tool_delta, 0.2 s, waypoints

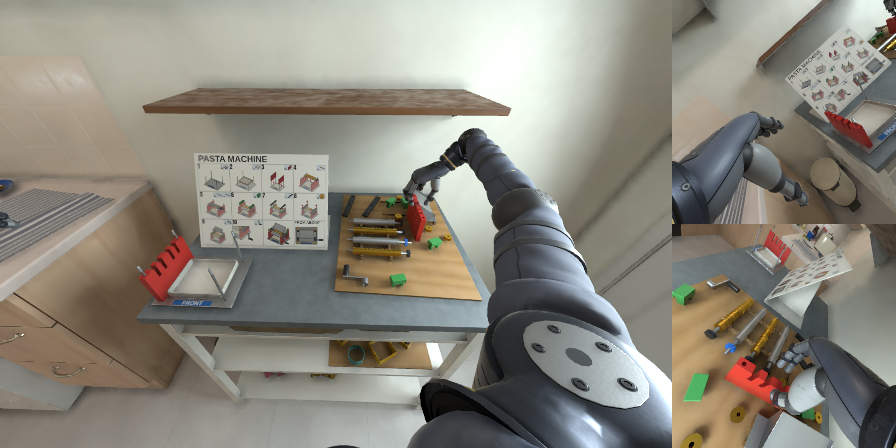R 275 413 633, -2 100 -1, -100 -2 5, 34, tips 15 22 124, 24 71 125, 6 71 125, -10 40 66, -21 39 60. L -622 282 275, 11 93 36, -27 38 -89, 96, tips 15 12 123, 21 -106 124, 4 -106 125, -13 -107 122, -28 -104 102. Base. Head -33 39. Camera 536, 0 63 78, 100 0 0

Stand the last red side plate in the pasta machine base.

R497495502503499500499t500500500i499500500r500500500l500500500 L500500500 B500500500 E501500
